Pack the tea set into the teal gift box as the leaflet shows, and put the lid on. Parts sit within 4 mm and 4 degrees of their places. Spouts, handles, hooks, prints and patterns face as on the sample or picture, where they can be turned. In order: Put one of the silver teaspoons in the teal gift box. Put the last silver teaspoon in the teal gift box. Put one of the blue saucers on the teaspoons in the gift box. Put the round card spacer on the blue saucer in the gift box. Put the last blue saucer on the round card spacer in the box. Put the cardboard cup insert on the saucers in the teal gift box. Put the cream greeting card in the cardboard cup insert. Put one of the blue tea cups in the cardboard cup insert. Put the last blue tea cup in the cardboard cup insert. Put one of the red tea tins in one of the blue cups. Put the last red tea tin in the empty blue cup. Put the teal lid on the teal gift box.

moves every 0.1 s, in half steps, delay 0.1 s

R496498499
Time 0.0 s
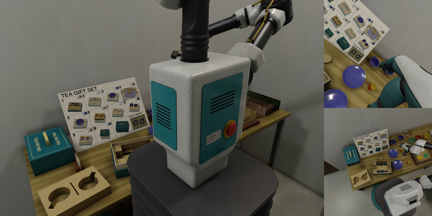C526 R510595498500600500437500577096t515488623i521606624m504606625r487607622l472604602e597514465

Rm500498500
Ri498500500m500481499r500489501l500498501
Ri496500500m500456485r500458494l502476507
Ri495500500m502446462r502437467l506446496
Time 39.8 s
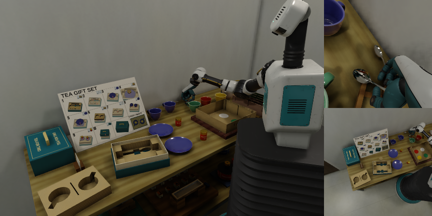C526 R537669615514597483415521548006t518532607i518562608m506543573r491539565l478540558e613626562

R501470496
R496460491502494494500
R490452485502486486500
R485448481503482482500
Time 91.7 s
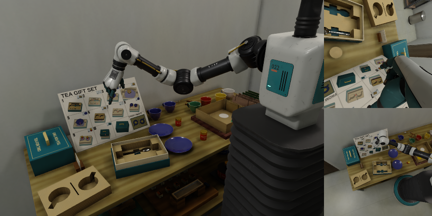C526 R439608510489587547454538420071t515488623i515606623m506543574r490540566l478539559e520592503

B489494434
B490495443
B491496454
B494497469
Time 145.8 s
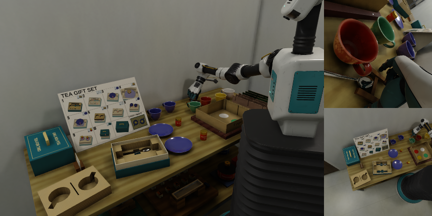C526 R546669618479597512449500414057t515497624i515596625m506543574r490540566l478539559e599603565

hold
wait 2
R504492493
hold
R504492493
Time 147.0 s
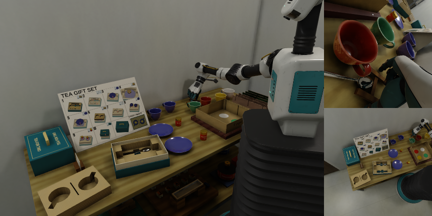C526 R546669618479597512449500414055t515499624i515595625m506543574r490540566l478539559e600604565

Rt500505496i500494493
Rt500505493i500495493
Rt500504493i500496492
Rt500502501i500499502
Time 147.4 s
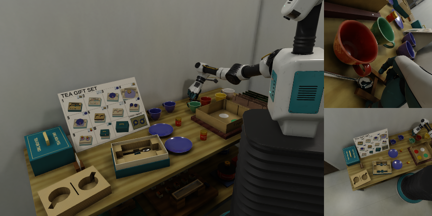C526 R546669618479597512449500414043t516506621i515586619m506543574r490540566l478539559e600604565

Rt500504506i500496504m500500498r500500498l501501499
Rt500505506i501495504m500500497r500500497l501500497
Rt500505501i501494497m500500497r500500497l501500497
Rt500506497m500500497r500500497
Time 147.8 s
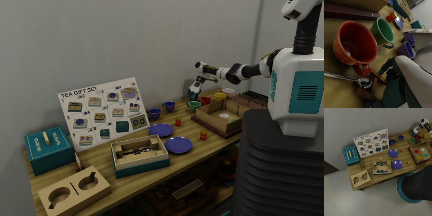C526 R546668618479597512449500414041t516508623i515584621m506543572r490540564l479539558e600603566

Rt500507496i501495497m500500497r500500497l500500498
Rt500508497i501494499m500500497r500500497l500500498
Rt499506500i500495500
R504492493502502501500t499500501i500497500m500500501r500500501l500500501
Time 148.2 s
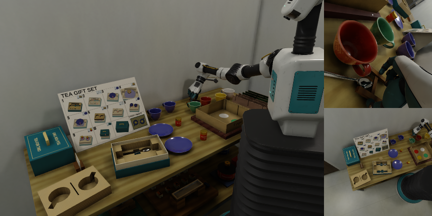C526 R546668618479597512449500414038t516510621i515584617m506544568r490540561l479539555e600603566

R505488491502504501500t500498502i500500502m500500502
R504486493t498498502i500503505
Rt500496502i500502507
R502492494t501494501i500507505m500500502r500500502l500500502
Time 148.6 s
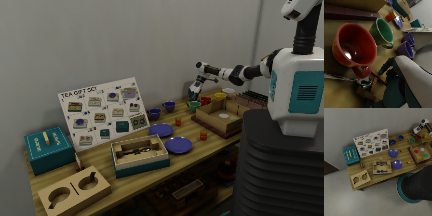C526 R546667617480597513448500415041t515508623i515585620m506543569r490540562l479539556e605606566

Rt502495501i500507503m500500503
R504500495t501496501i500506501m500500504r500500502
R504502495r500500502l501500502
R504504495t499499500
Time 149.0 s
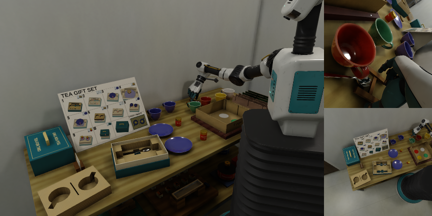C526 R546667617479597513448500415052t516501624i515593626m506543573r490540564l478539557e605606566

Rr500500502
R502498494l500500501
hold
hold
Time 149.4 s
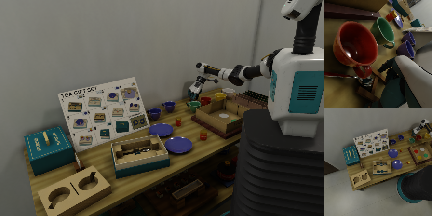C526 R546668617479597513448500415053t515500624i515594626m506543574r490540566l479539559e604606566

hold
Rt500506498i500493495
Rt501510491i501490489
Rt500511487i500491489
Rt501507497i500498502r500501499l500500499
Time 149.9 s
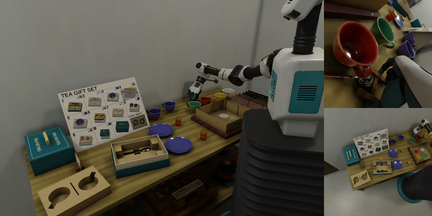C526 R546669617479597513448500415042t516507619i515586618m506543574r490540566l479539560e604606566

Rt500503508i501493507m500500497r500500497l500500498
Rt500504508i502488505l501500497
Ri501488501m500500497r500500497
Rt500510498i501490497m500500497r500500497l501501497
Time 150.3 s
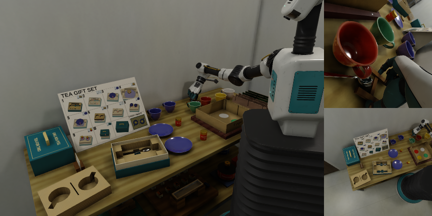C526 R546668617479597513448500415042t515507623i516585623m506544571r490540564l479539557e604606566

Rt500511497i500491497m500500497r500500497
Rm500500497r500500497l500500498
Rm500500497r500500497l500500498
R504492495t500506499m500500497l500500498
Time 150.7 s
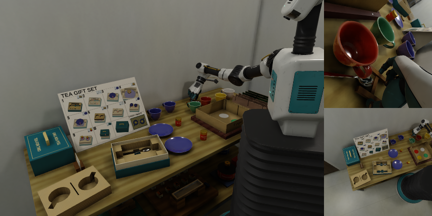C526 R546669617479597513448500415040t516510622i515587621m506544568r491540560l479540554e604606566

R502488494
R502482494i501488499m500500497r499501498l500501498
R498478493500502500500
R496476493500504500500
